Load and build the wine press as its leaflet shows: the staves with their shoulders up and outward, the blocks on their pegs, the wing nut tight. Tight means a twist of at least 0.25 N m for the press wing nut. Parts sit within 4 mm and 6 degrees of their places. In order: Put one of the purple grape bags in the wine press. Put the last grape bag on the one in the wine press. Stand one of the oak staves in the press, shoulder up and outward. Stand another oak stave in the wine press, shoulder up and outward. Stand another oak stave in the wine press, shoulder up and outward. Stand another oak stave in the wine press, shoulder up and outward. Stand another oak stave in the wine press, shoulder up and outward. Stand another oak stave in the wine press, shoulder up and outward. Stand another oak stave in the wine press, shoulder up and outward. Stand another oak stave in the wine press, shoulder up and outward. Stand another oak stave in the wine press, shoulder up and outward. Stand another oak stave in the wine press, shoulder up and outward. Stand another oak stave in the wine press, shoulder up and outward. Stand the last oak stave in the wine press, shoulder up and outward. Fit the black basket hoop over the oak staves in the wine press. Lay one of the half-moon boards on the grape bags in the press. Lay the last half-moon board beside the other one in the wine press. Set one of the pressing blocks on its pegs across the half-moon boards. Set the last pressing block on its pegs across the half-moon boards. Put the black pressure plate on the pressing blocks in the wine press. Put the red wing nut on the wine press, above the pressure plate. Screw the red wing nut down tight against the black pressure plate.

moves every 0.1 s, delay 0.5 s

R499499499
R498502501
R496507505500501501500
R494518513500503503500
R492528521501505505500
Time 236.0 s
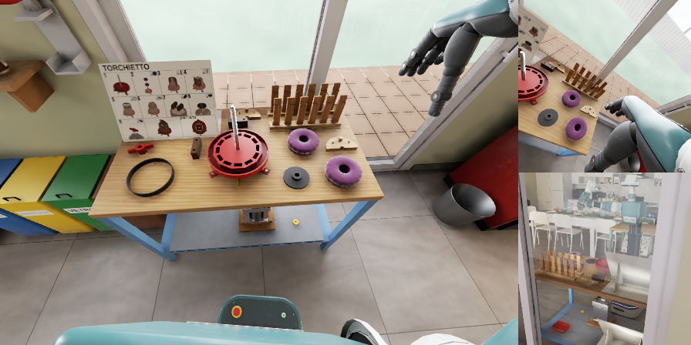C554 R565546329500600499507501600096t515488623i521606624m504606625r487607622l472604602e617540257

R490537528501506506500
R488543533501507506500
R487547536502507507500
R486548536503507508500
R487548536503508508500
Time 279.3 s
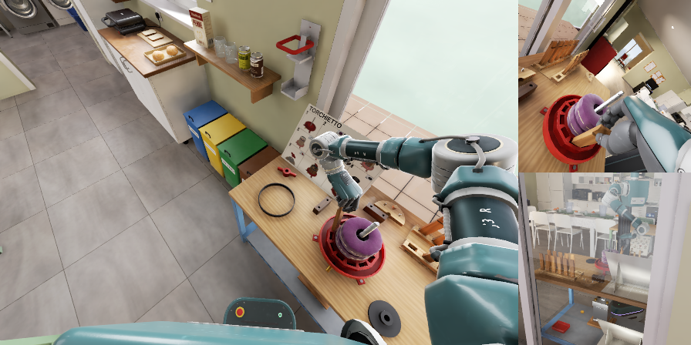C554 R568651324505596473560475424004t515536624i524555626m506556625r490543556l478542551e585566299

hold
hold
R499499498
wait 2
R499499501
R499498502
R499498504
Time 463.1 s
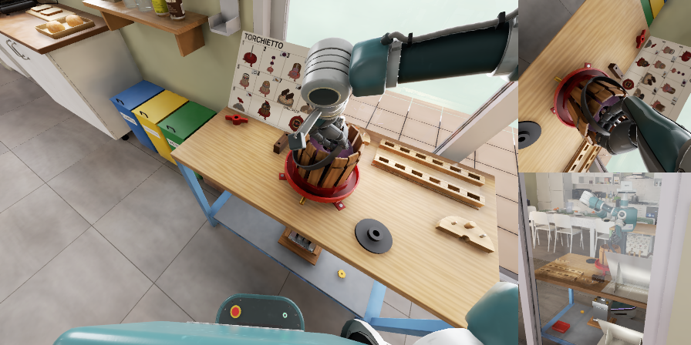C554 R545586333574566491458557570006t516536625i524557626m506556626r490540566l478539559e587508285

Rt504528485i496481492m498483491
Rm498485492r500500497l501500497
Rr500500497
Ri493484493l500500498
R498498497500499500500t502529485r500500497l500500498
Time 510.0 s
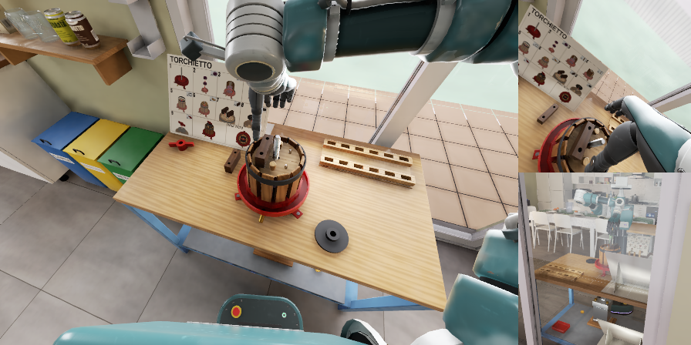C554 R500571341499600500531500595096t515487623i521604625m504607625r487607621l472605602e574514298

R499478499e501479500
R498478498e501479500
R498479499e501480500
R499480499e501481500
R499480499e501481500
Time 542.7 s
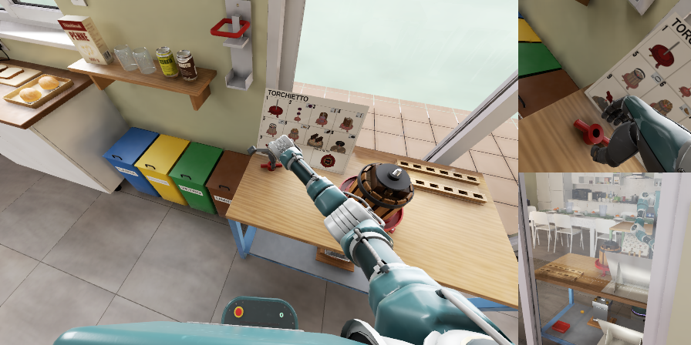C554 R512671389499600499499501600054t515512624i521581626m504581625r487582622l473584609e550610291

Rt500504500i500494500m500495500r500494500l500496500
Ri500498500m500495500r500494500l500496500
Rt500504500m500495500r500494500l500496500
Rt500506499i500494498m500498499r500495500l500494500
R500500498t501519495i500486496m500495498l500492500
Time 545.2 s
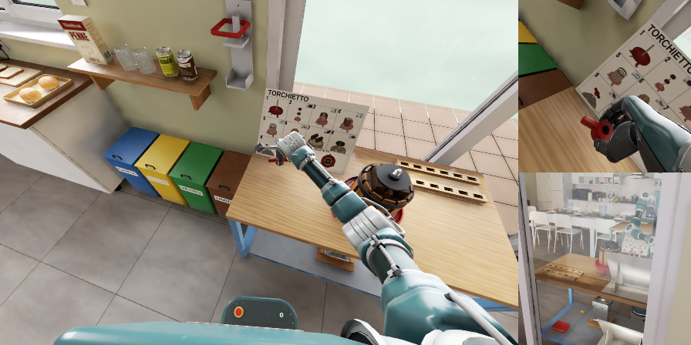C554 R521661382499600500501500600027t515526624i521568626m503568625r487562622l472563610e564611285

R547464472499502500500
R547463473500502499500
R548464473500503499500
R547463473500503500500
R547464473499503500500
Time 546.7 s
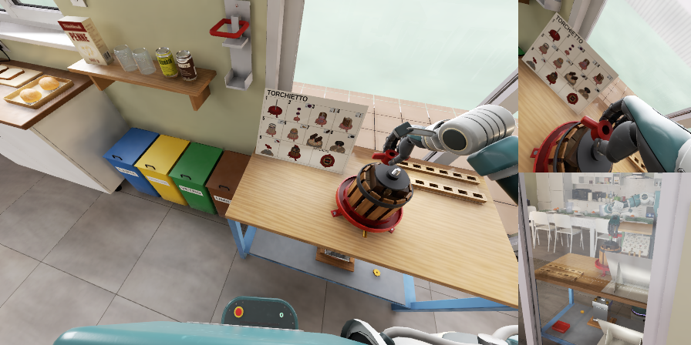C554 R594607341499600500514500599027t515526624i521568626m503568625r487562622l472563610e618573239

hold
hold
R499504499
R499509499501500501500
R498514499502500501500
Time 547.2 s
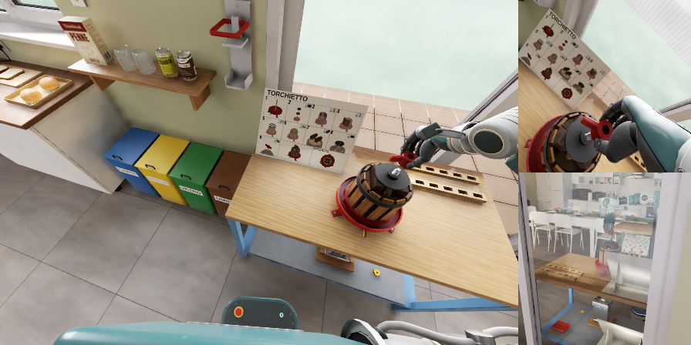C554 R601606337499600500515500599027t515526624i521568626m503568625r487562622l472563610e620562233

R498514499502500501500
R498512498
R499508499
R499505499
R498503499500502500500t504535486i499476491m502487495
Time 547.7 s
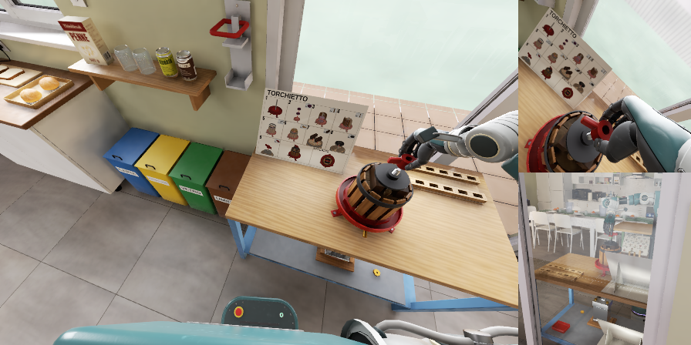C554 R601608337498600500515500599027t515526624i521568626m503568625r487562622l472563610e621562233

R499501499500510500500
R499501500500519500500
R499501500500523500500r501494498
R499501500500524500500
R499500499500525500500
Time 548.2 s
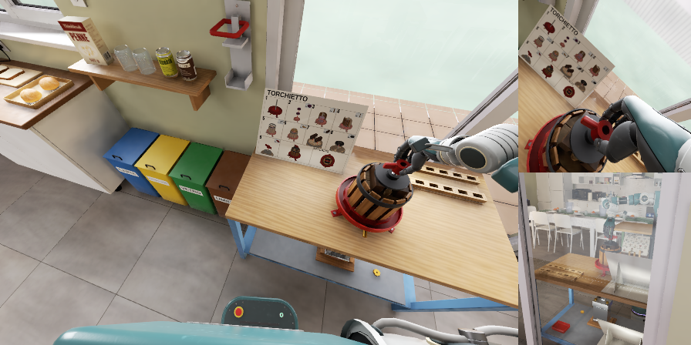C554 R600614337498600502515499599027t515526624i521568626m503568625r487562622l472563610e621562232

R499500499500523500500
R499500499500515499500
hold
Rt505536485m500487495r500496499
R499500499500500500500
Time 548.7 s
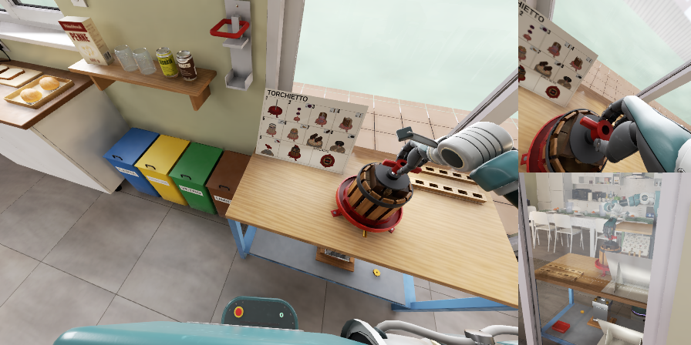C554 R601614337498600502548499588027t515525624i523567626m505568625r488561622l472563610e619571235

R499501499t504527491i498482494m500490496r500497499
Rt501510498i499494499m500497499r500499500
R499502499t499500500i500501500m500501500r500501500l500501500
Rt499499500i500501500m500502500r500502500l500502500
R499501499t500499500i500502500m500502500r500503500l500503500
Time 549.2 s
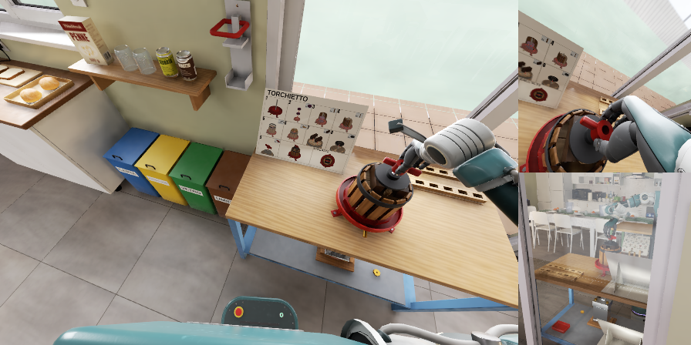C554 R601614337499600502562499578027t516525624i523567626m505568625r488561622l472563610e617577240

Rt500498500i500502500m500502500r500503500l500503500
Rt500495499i500505499m500505500r500507500l500507500
R498495499500500500500t499490499i499509499m500510500r500514500l500515500
R498490499t499488500i499511500m500513500l500515500
R498483499t500492501i499508500m500508500r500512500l501510499
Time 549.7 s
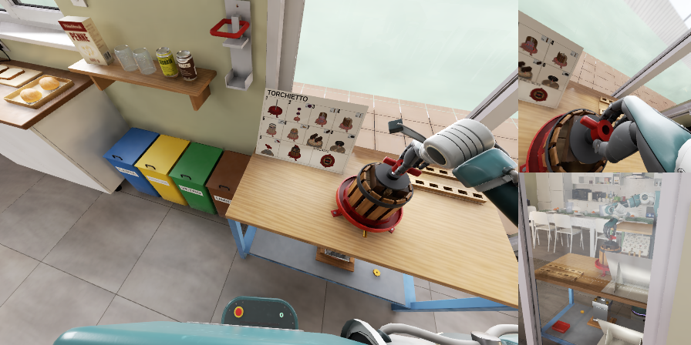C554 R601614337499600502562499578032t516523624i523570626m504570625r488562622l472565610e617577240

R499479499t500497501m500503500r500508500l500506499
R499482499
R499487499t500501500
hold
hold
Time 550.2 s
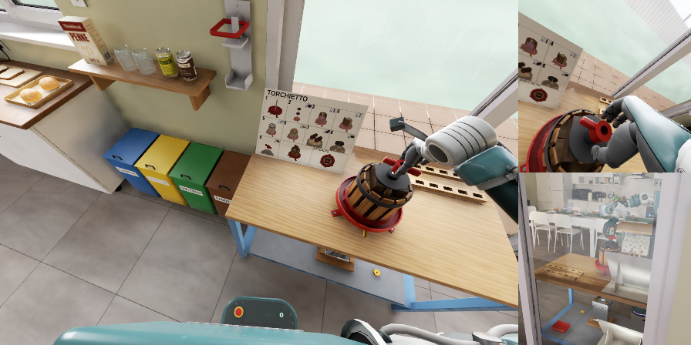C554 R601612337499600502563499578055t515511624i522581626m504582625r488577622l472581610e617577240

hold
hold
hold
R498499500
hold
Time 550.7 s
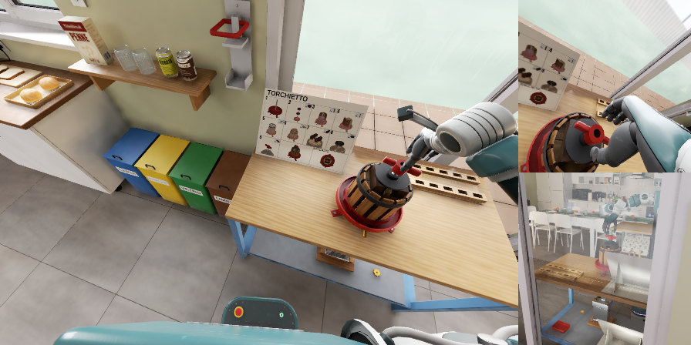C554 R601606337499600502562499578057t515511624i521583625m504583625r488583622l472585609e617575241

hold
R498499499
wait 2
Rt516506501i500510499m500504501r500501500
R499499499t543530494i502529495m500516501r499512500l499503500
Rt553553477i504549481m500541497r498525498l496512496
Rt536569460i505546475m500555484r496546486l491526487
Rt500566455i503525483m500544481r496546478l490528482
Rt484542471i501509492r497526485l493522482
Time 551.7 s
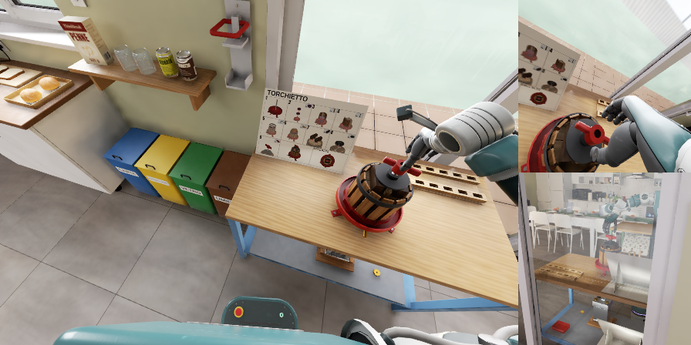C554 R600606337499600502562499578057t516511624i521583625m504584626r488583622l472585609e617576241

Rt489516488i500504496m500510491r499510492l497508493
Rt496500501i497493507m500498501r500503497l499503497
Rt498486510i491463524m499457518r501479513l500493506
Rt488473513i491430527m500410503r504428513l505459516
Rt476461507i495422514m502408465r506405478l514427497
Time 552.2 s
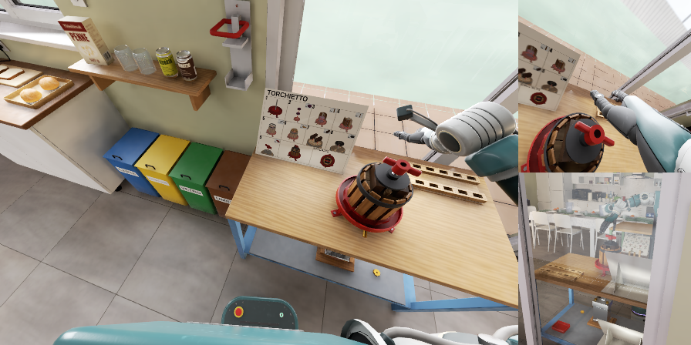C554 R600606337499600502562499578034t569592581i526639602m504644611r483636606l463614594e617576241

Rt468459495i499448501m503444454r506430452l515433468
Rt477471493i500478497m502484470r503474454l504463460
Rt487486494l505492473
Rt494495498m500499494r500500493l503500490
R498499499t497498498i500497499m500500495l501500495
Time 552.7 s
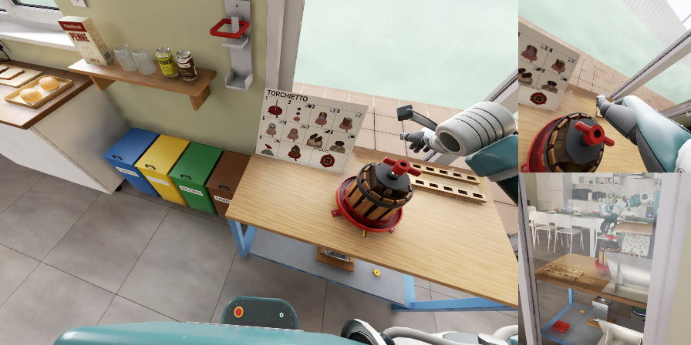C554 R600606337499600502562499578000t551581588i517588628m503577620r486588620l466592603e617576241

R495499498t498497499l501500498
R490500497499500500500i501496499
R483502495
R478504494498500500500
R480511495
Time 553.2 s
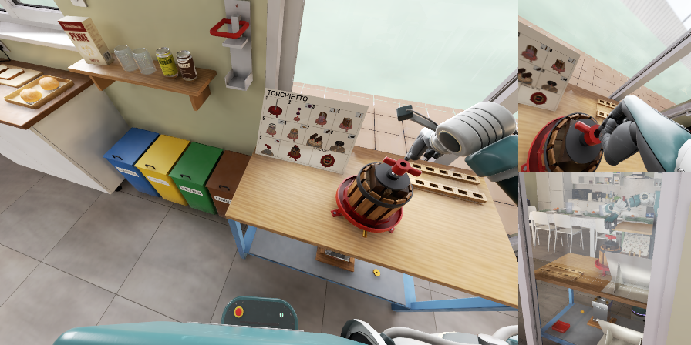C554 R600606337499600502562499578000t523546581i516553626m506543577r490540567l477539561e617576241

R487517497499500500500
R494518498
R498512500
R499505506
R499501513
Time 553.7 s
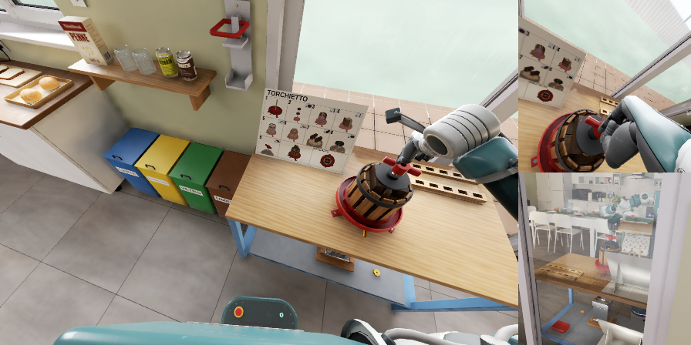C554 R594607336499600500562501578000t521544580i517548625m506544575r490540566l478539560e616578243

R504499519
R510500521
R521500518
R530500512
R535499498i499502501
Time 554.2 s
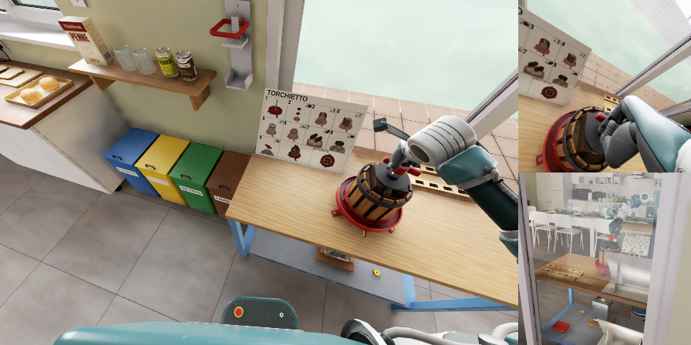C554 R592613337498600500562501578000t521544580i517548625m506544575r490540566l478539560e615582244

R533500484
R523499471i499502501
R509499464i499503501e517457461
R491499465e513454470
R476500471
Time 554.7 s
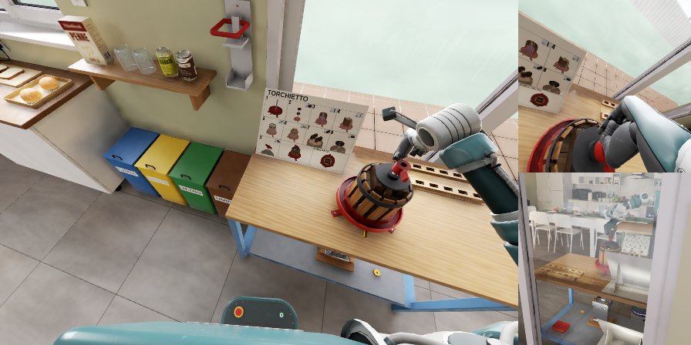C554 R602614345498600499562502578000t521544580i518547624m506544575r490540566l478539560e613584249

R466501483
R463501496i500497499
R467501512i500496499
R474500525
R487500534i500497499
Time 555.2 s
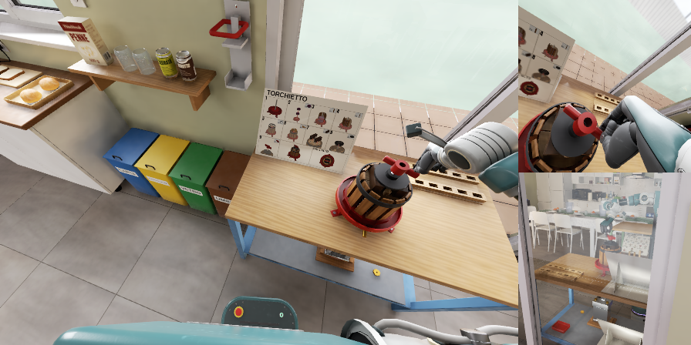C554 R607614331499600500563501578000t521544580i517551626m506544575r490540566l478539560e620567234

R501500536
R517500529
R529500518i499502501
R535500502
R534499488
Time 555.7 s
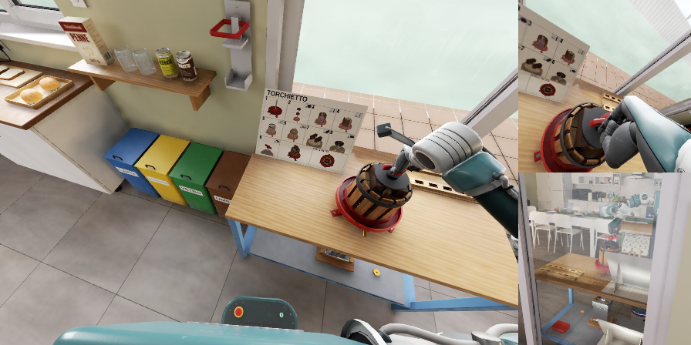C554 R592615335498600500562501578000t521544580i517547624m506543575r490540566l478539560e616579241

R525499474i499503501
R513499466
R496500464i499503501e515454466
R481500468
R468500480i500499500
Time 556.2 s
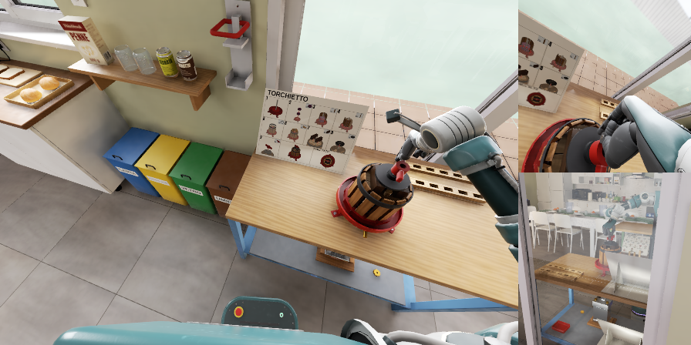C554 R605615344498600499562502578000t521544580i518545624m506543575r490540566l478539560e613583247

R463500493
R465501509i500497499
R471501522
R483500532i500498499
R497501536i500497499
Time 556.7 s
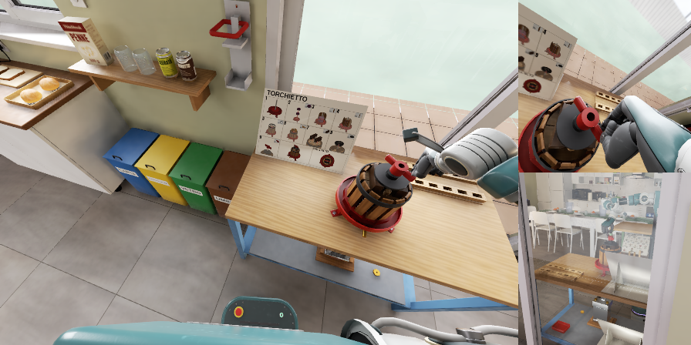C554 R605615329499600500563501578000t521544580i517551626m506543575r490540566l478539560e620564232

R514501531i500499500
R526501522
R534499507
R535499492i499503501
R528499477
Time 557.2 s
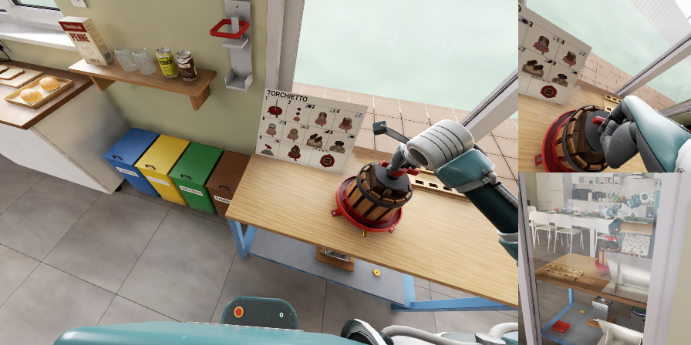C554 R592615338498600500562501578000t521544580i517547624m506543575r490540566l478539560e615582243

R517499467i499503501
R500499464i499502501e515457467
R485499467e512455474
R471500477e505478489
R464501488i500499500e498509502
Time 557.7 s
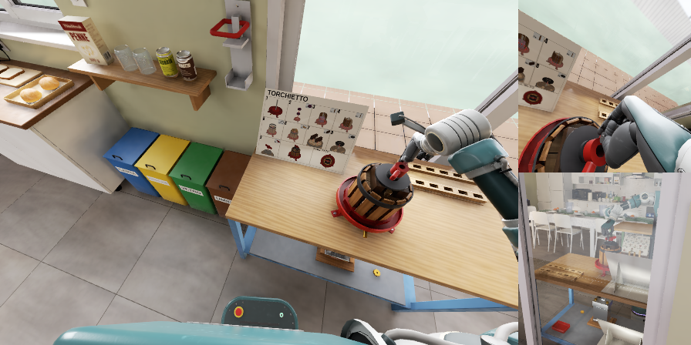C554 R607616343498600499562502578000t521544580i517546624m506543575r490540566l478539560e614582245

R464501504e490539517
R469501518e484550529
R480501530i500498499e482543536
R493501536e483529536
R510500533
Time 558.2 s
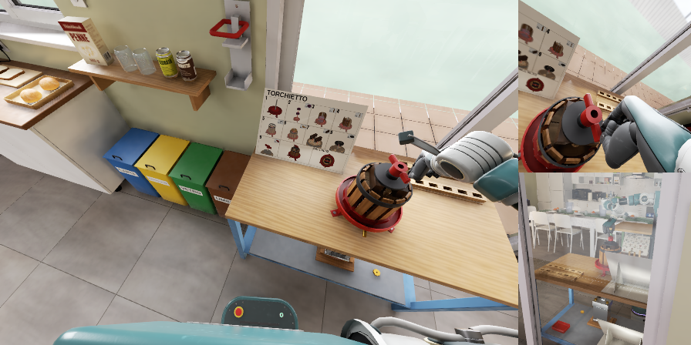C554 R602616329499600500563501578000t521544580i517549625m506543575r490540566l478539560e620565232

R523500525
R532500510i499503501
R535500496
R531500481
R521499470i499504501
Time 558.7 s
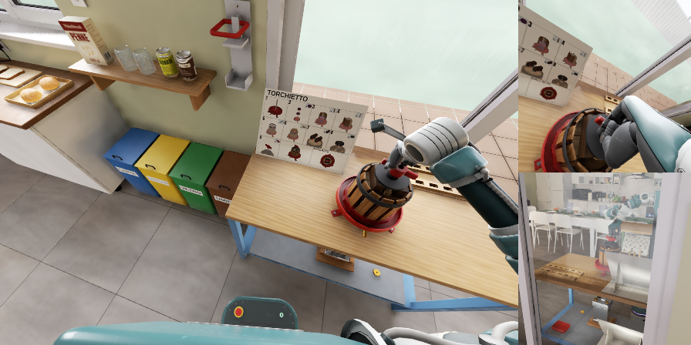C554 R593617341498600499562502578000t521544580i518546623m506543575r490540566l478539560e614584246

R504499464i499504501
R489499465500500499500i499504501
R474500474i500497499
R465500485i501495499
R463501501i501493498
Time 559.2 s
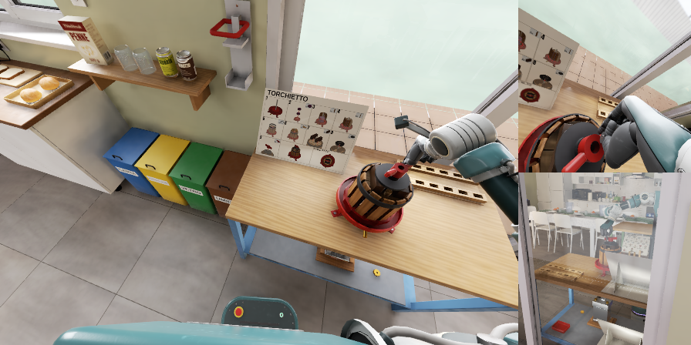C554 R609617340498600499562501578000t521544580i517548624m506543575r490540566l478539560e615581243

R467501514i501495498
R476500521i501496498
R485500522i500501500
R494500518
R498501513i499502501
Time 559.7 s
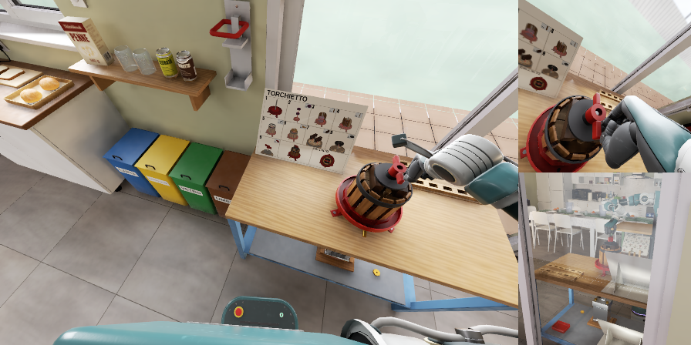C554 R600617328499600500563501578000t521544580i517551625m506543575r490540566l478539560e620568232

R500501507i500498499
hold
Ri500500501
Ri500501501
R499500501i500501500
